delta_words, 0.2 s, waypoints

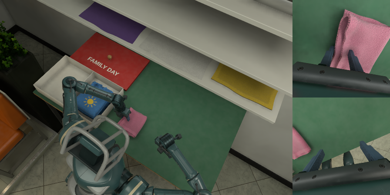R 166 1241 359, 4 100 9, 68 3 -73, 101. L -70 1400 622, 22 97 -13, 82 -26 -51, 40. Base. Camera 1420, 5 87 49, 100 -5 0

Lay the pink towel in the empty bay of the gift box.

R right 0 L right 3 down 1 near 2 tipnear 1 tipright 2 close 8 B500500500
